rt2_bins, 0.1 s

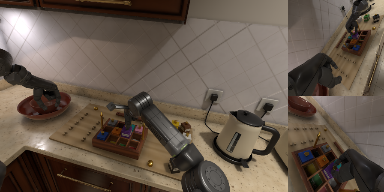R 558 -35 114, -3 7 -100, 88 48 1, 2, tips 15 34 124, 16 57 125, 7 45 63, -10 42 56, -22 42 51. L 442 261 224, 0 0 -100, -87 50 0, 14, tips 15 -26 124, 15 -68 125, 7 -43 74, -10 -40 66, -22 -39 59. Base. Camera 46 -227 588, 85 20 -49, 28 -96 8

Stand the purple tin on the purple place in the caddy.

0 128 128 122 128 128 128 255 128 128 128 128 128 128 128 128 128 128 128 128 128 128 128 128 128 128 128 128 128 216 128 128 128 128 128 128 128 128 128 128 128 128 128 128 128 128 128 128
